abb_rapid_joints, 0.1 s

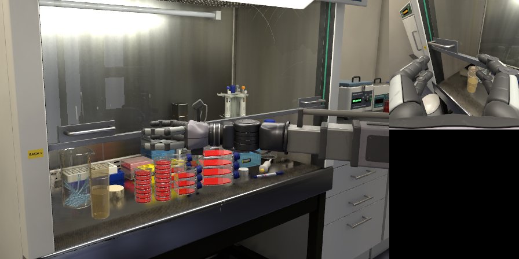R joints -31 51 59 86 -14 4, 727 481 1077, 70 71 -2, 71 -70 0, 92, tips 18 -54 147, 18 54 147, -18 54 147, -18 -54 147. Torso joints 751. Camera -147 1070 1296, 75 -63 -19, -64 -77 1
MoveAbsJ [-31.2,50.7,59.0,86.4,-14.5,3.6], vmax, fine, tool0;
g_MoveTo 92.2;
Set_thumb [18.4,-54.3,147.1];
Set_index [18.4,53.9,147.0];
Set_middle [-18.4,53.9,147.0];
Set_ring [-18.4,-54.0,147.0];
Set_torso [750.8];

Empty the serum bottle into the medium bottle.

MoveAbsJ [-31.2,50.7,59.0,89.4,-14.4,0.7], vmax, fine, tool0;
g_MoveTo 92.3;
Set_thumb [18.4,-53.7,147.3];
Set_index [18.4,54.2,147.0];
Set_middle [-18.4,54.2,147.0];
Set_ring [-18.4,-54.3,147.0];
Set_torso [722.8];
